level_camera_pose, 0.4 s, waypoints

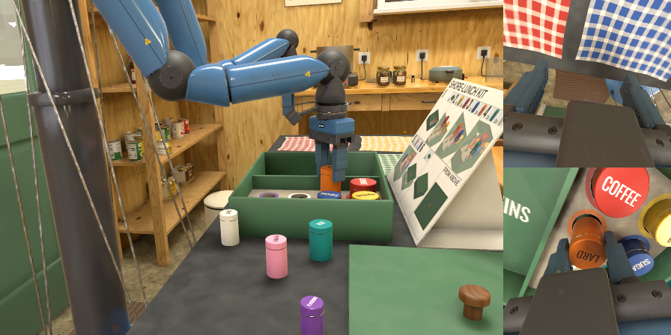R 160 267 881, 0 100 0, 48 0 -88, 43. L 116 200 1426, 0 100 0, -19 0 -98, 94. Base. Camera 357, -1 27 96, 100 5 0
R540567470500600500548500412043 L529550607500600500481500402094 B500500500

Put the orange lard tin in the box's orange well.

R540569470500600500548500412037
